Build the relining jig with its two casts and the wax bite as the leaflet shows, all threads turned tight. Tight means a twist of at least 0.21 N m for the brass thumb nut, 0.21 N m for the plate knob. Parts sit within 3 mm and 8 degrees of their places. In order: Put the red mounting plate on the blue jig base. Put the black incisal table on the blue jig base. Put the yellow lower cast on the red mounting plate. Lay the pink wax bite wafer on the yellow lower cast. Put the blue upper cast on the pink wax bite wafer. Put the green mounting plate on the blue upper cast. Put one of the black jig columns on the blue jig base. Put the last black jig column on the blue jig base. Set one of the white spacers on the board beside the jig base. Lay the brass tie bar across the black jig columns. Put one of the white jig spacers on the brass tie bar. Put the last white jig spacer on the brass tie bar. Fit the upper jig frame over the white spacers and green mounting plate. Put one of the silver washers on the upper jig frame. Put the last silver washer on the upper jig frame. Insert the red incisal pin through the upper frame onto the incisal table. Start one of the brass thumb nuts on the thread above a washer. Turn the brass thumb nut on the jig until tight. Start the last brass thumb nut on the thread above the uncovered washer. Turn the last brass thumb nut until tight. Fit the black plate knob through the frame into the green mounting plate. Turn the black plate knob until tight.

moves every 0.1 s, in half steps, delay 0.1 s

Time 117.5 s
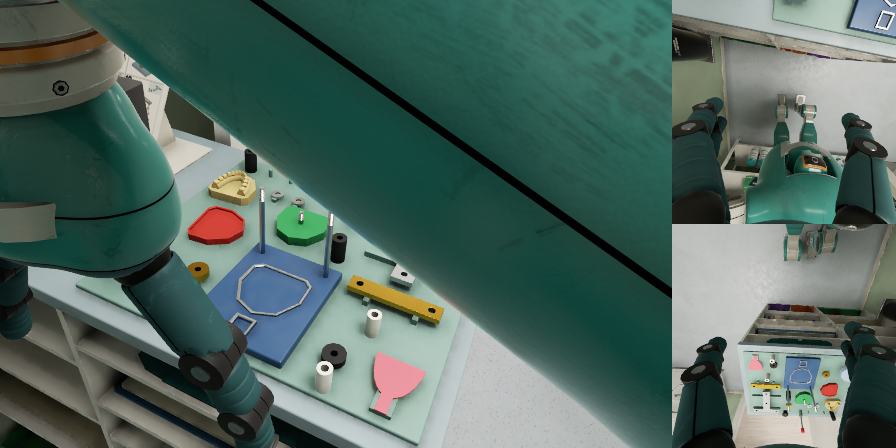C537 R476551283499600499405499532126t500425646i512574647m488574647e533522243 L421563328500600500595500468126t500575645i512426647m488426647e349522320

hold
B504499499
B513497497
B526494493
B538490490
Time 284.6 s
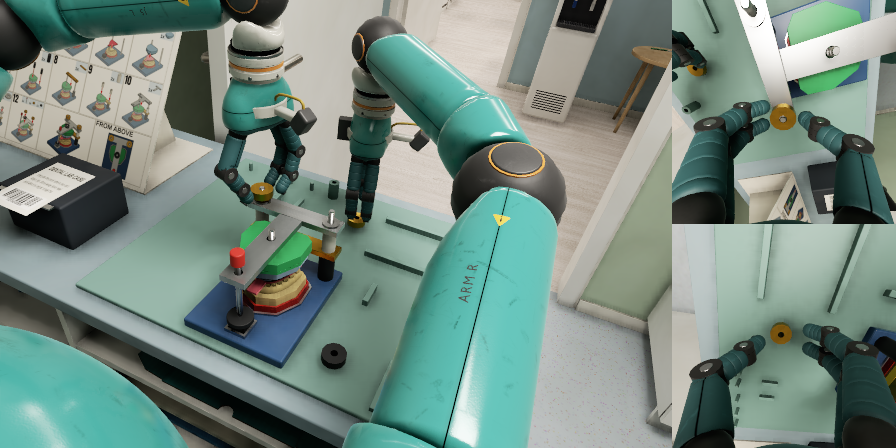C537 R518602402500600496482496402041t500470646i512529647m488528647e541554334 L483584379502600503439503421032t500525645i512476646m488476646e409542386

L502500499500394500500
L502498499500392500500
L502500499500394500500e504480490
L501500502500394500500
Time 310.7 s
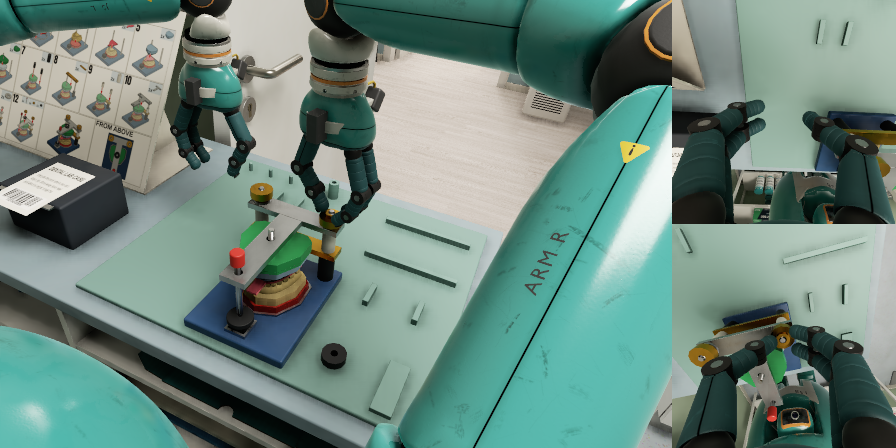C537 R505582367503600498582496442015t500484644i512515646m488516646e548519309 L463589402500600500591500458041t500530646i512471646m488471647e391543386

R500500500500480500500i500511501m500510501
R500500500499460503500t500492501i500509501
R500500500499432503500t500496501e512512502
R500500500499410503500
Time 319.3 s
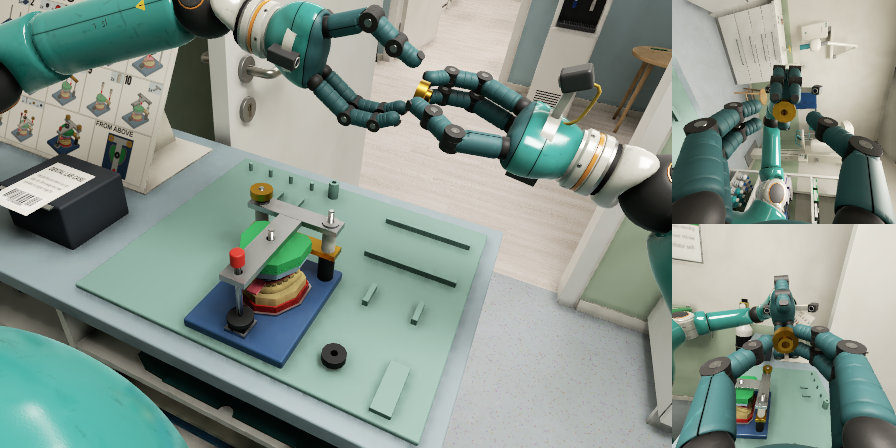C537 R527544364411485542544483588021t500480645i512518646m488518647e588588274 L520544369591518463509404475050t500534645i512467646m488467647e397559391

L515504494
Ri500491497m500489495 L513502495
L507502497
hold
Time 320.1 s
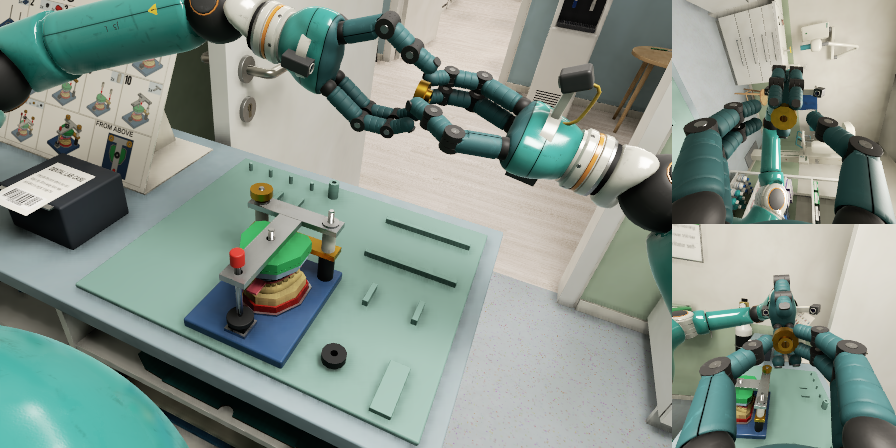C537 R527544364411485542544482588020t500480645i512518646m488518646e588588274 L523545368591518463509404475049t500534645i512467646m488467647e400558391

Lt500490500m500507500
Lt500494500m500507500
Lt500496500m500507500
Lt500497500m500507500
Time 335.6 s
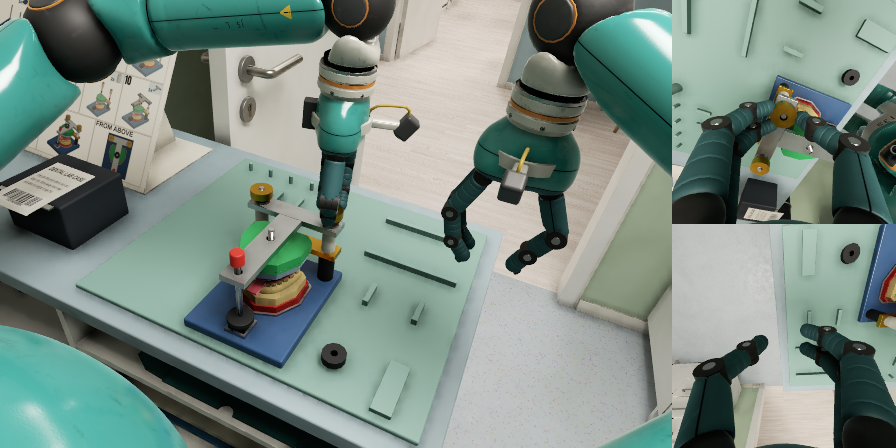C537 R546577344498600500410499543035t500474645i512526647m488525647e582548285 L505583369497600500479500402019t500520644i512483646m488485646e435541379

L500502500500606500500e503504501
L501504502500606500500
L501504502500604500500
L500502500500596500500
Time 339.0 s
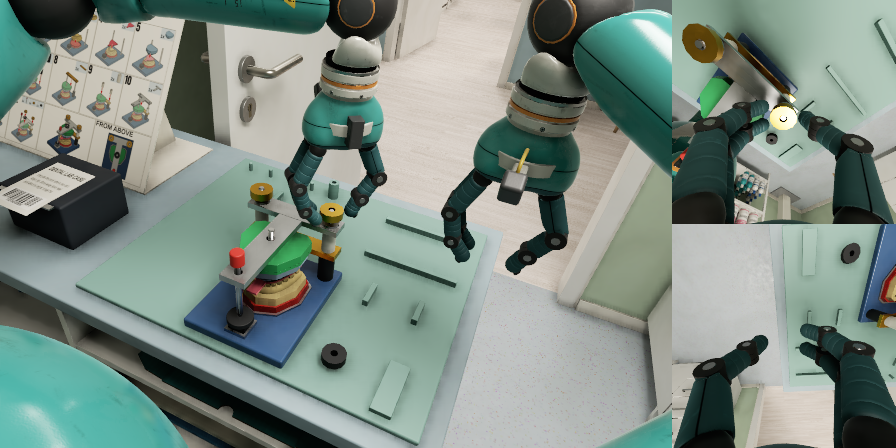C537 R546577344498600500410499543035t500474645i512526647m488525647e582548285 L505583369498600499592503538032t500525646i512476646m488476647e433528372

L498500501500396500500e495474483
L498500501500396500500
L498498501500394500500
L500500500498394501500
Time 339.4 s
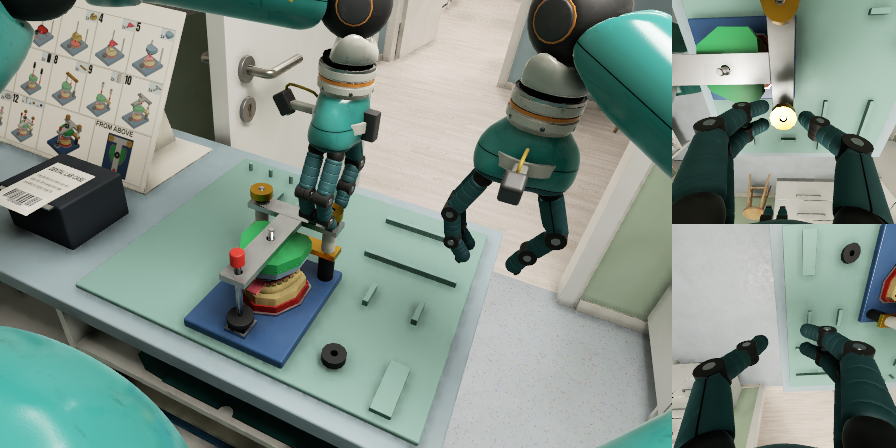C537 R546577344498600500410499543035t500474645i512526647m488525647e582548285 L505583369499600498539502592032t500525646i512476646m488476647e432523369

L500500500498396501500e496492495
L500500500500396500500e493500503
L498500501500396500500e492498501
L497500499500406500500e491502506
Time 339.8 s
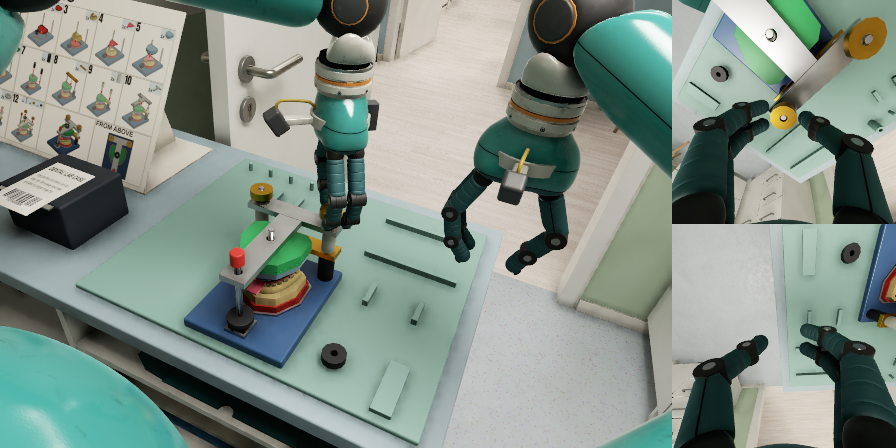C537 R546577344498600500410499543035t500474645i512526647m488525647e582548285 L505583369501600497464503593032t500525646i512476646m488476647e430521368

L499500498500422500500
L500500500500452500500
hold
hold
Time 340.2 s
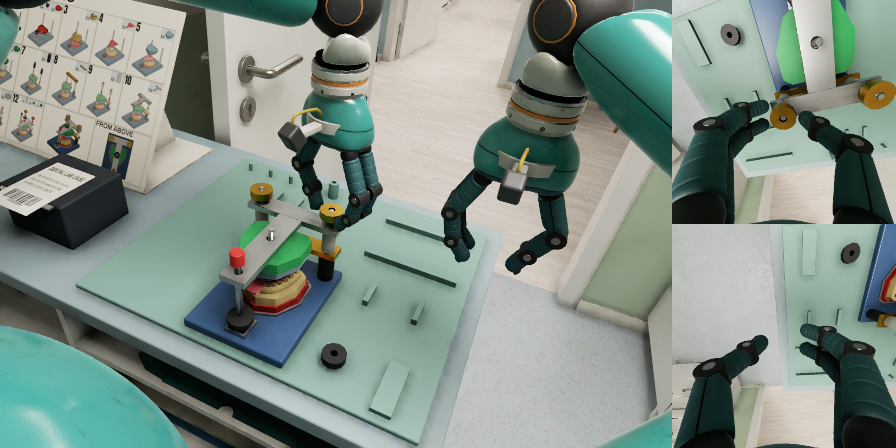C537 R546577344498600500410499543035t500474645i512526647m488525647e582548285 L505583369502600498426503567032t500525646i512476646m488476647e429521368

L500500500500500500500
hold
Lt500496500i500504500m500504500
L500500500500502500500t500495500i500505500m500505500
Lt500495500m500505500
L500500500500502500500t500495500i500505500m500505500
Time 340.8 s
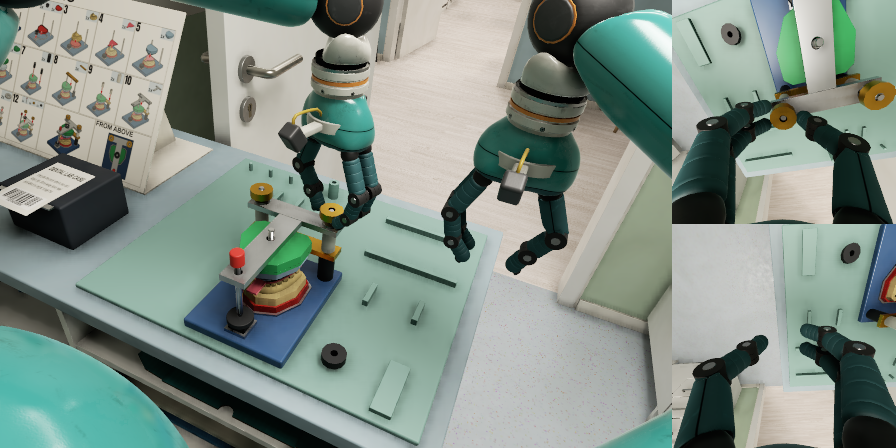C537 R546577344498600500410499543035t500474645i512526647m488525647e582548285 L505583369502600498426503567025t500521646i512479646m488479647e429520368

L500500500500504500500t500500499i500505500m500505500
L500500500500512500500t500498499i500501500m500501500
L500500500500526500500t500485495i500508497m500510497
L501500502500556500500t500473488i500517493m500519492
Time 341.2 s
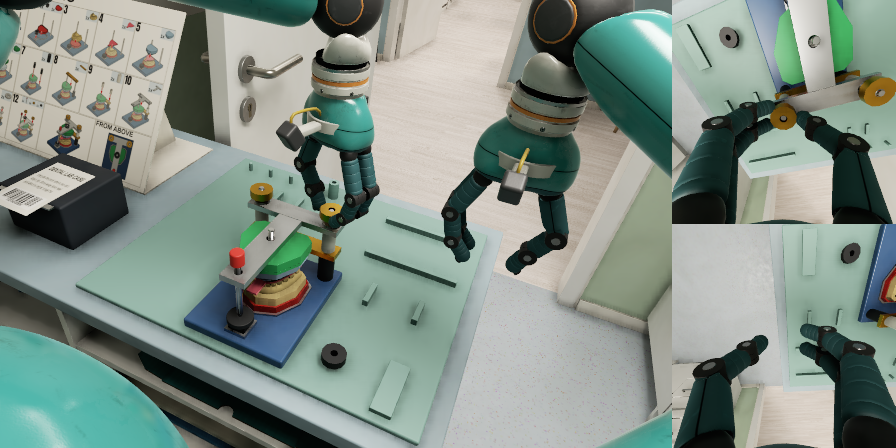C537 R546577344498600500410499543035t500474645i512526647m488525647e582548285 L505583369502600498430503572023t500521646i512482647m488481647e429521368

L503500501500588500500t500466481i500524488m500526487
L502500499500602500500t500469482i500523489m500526488
L502500499500606500500t500470484i500523490
L501498497500606500500t500470484
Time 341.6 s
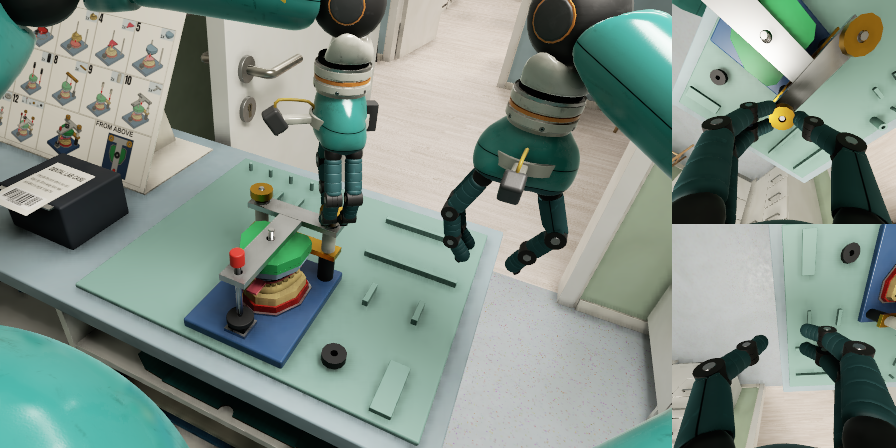C537 R546577344498600500410499543035t500474645i512526647m488525647e582548285 L505583369501600497486503599018t500518645i512483646m488482646e430525371

L501498497500606500500t500469483i500523490
L501498497500604500500
L501498497500606500500
L501498497500606500500e507516506
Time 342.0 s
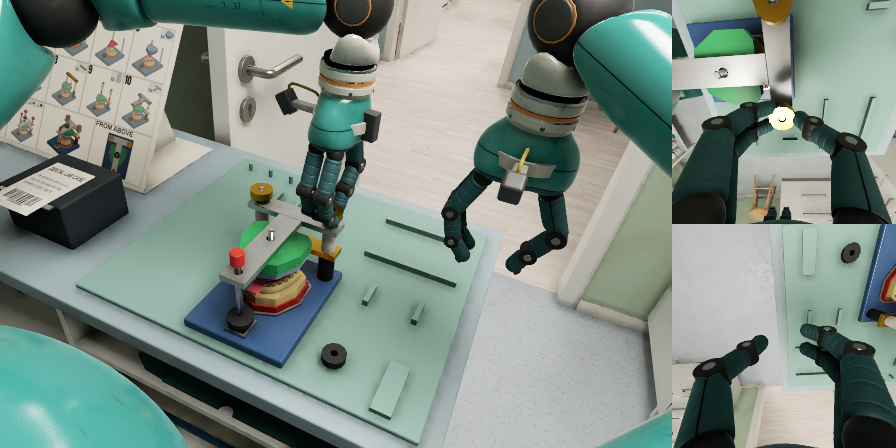C537 R546577344498600500410499543035t500474645i512526647m488525647e582548285 L506583369498600498560503580018t500518645i512483646m488482646e432531374

L498498496500606500500
L498498496500604500500
L498498496500606500500
L499498498500606500500
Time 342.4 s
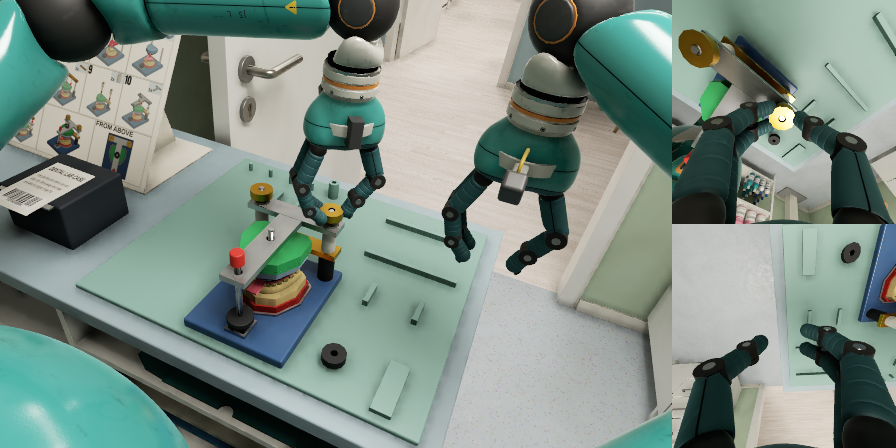C537 R546577344498600500410499543035t500474645i512526647m488525647e582548285 L506583369497600500599503515018t500518645i512483646m488482646e434535376

L497498499500606500500e502512506
L497498499500604500500t500470484
L497498499500604500500
R500500500 L497498499500604500500
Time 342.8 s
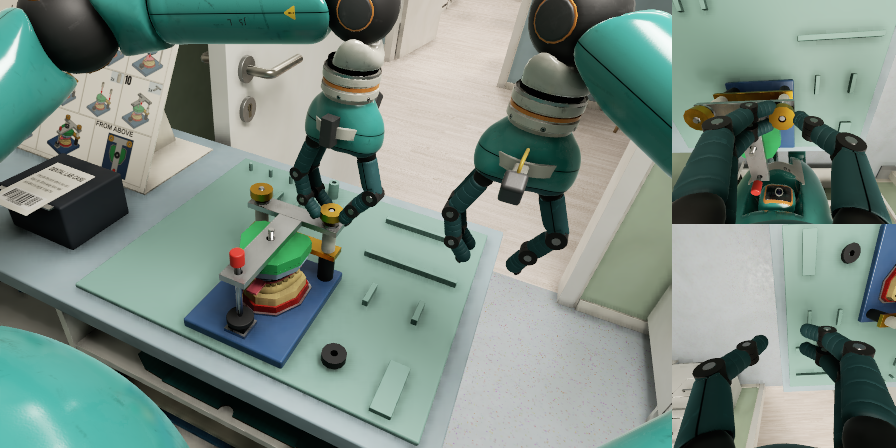C537 R546577344498600500410499543035t500474645i512526647m488525647e582548285 L506583368497600502581503441018t500518645i512483646m488482646e435538377

L496498502499606498500
L496498502499606498500e495512509
L498498501500606500500
L499498503502604499500e494498502
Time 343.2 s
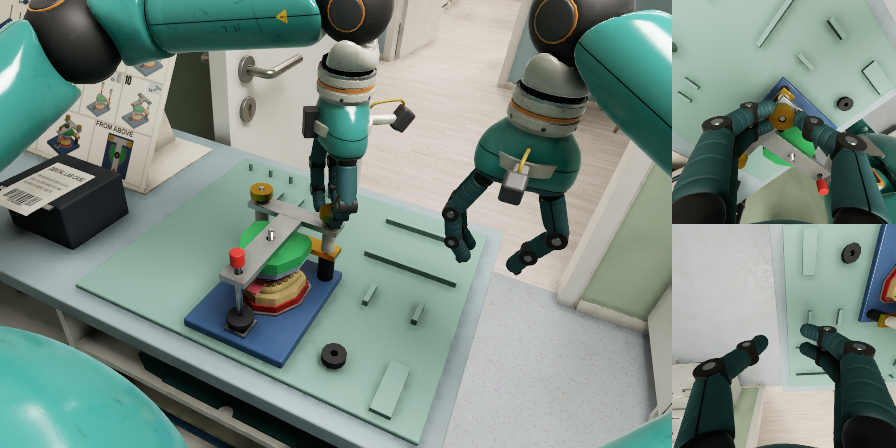C537 R546577344498600500410499543035t500474645i512526647m488525647e582548285 L505583368500600503516503401018t500518645i512484646m488482646e434542379

L499498503500604500500e487492501
L499498503500606500500
L499498503500606500500
L499498503500606500500
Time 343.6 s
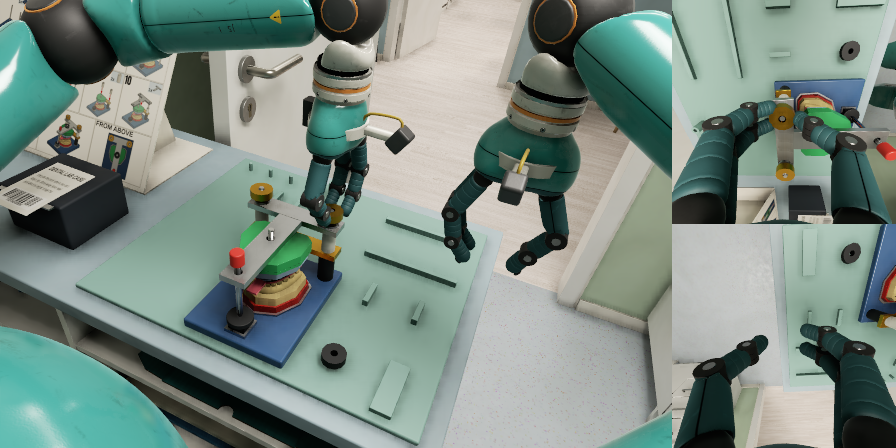C537 R546577344498600500410499543035t500474645i512526647m488525647e582549285 L505583368501600503442503418018t500518645i512484646m488482646e433542380

L501498502499604498500
L502498504499594498500e500510504
L502498504500580500500
L503498501500546500500
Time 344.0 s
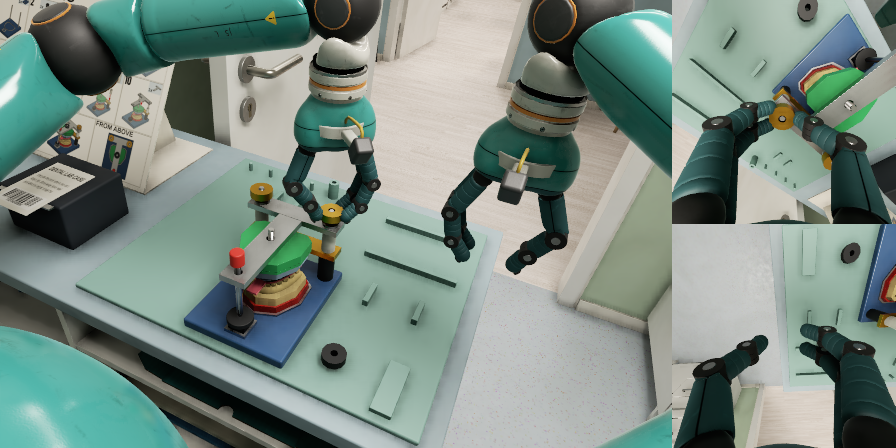C537 R546577344499600500410499543035t500474645i512526647m488525647e582549285 L505583369503600501403503477018t500518645i512484646m488482646e433546381

L503498501500516500500
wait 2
Lt500484494i500512496m500513495
Lt500499500i500501500m500501500
L503498501500496500500t500501500i500499500m500499500
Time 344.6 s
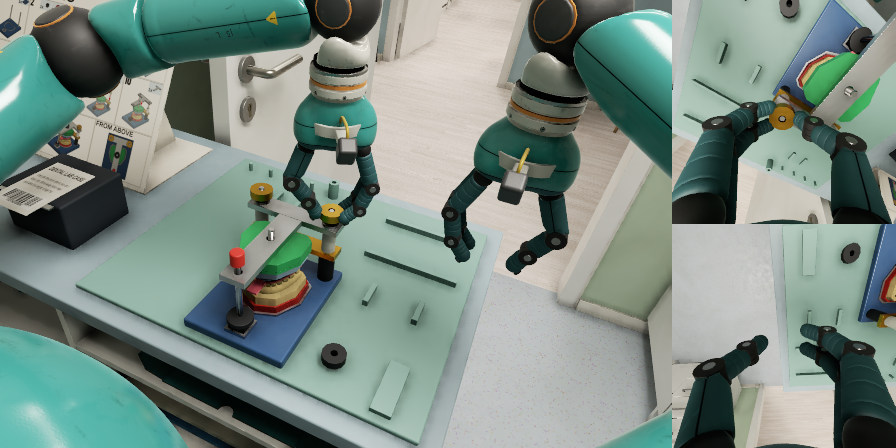C537 R546577344499600500410499543035t500474645i512526647m488525647e582549285 L505583369503600500400503491018t500518645i512483646m488482646e433547381

L501500502500494500500t500502500i500497500m500498500
L500500500500486500500t500502499i500496500m500497500
L500500500500472500500t500503499i500495500m500495500
L502500499500438500500t500504500i500495500m500496500
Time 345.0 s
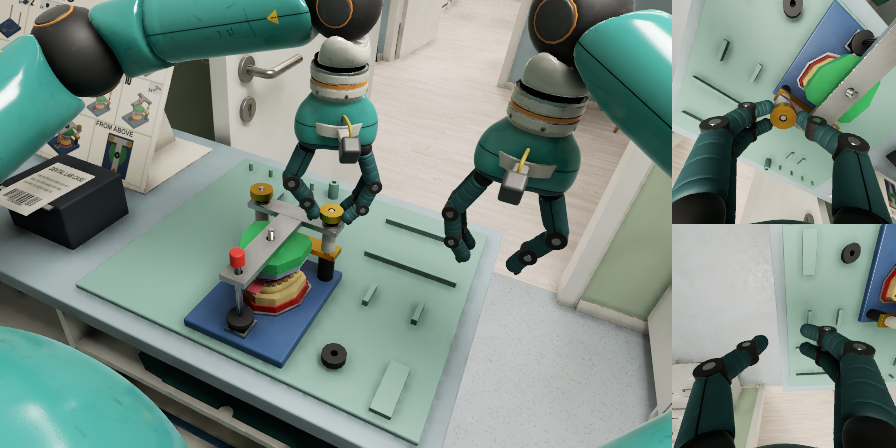C537 R546577344498600500410499543035t500474645i512526647m488525647e582549285 L505583369503600501401503486025t500522645i512480646m488479647e433546381

L501500497500406500500
L499500498500392500500
L500500500500390500500
L502500499500390500500e498476490
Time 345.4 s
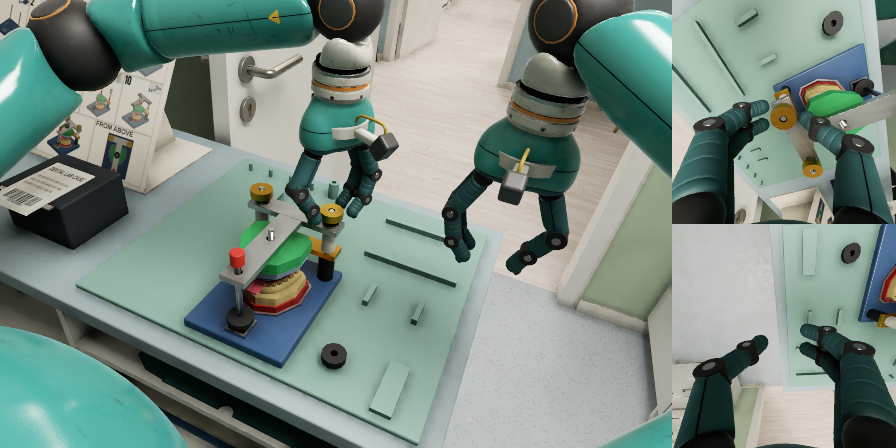C537 R546577344498600500410499543035t500474645i512526647m488525647e582549285 L505583368502600502427503432033t500525645i512476646m488476647e433544380

L502500499500390500500
L500500500500390500500
L500500500500390500500
L503500501500390500500
